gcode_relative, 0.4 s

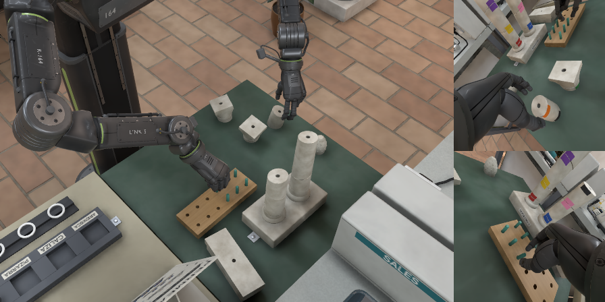R 501 -110 55, 0 0 -100, 95 33 0, 8, tips 12 25 104, 13 54 105, 5 36 62, -8 34 56, -18 33 50. L 476 196 80, -19 -1 -98, -82 54 16, 59, tips 13 -3 104, 20 -74 105, 5 -75 105, -8 -34 56, -18 -32 50. Base. Camera 998 -637 1067, -42 48 -77, 76 66 0

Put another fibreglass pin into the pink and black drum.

T1 G91 G1 X-0.7 Y0.6 Z-6.4
T2 G91 G1 X0.0 Y0.0 Z0.0 A0.0 B0.0 C0.0 S59.0
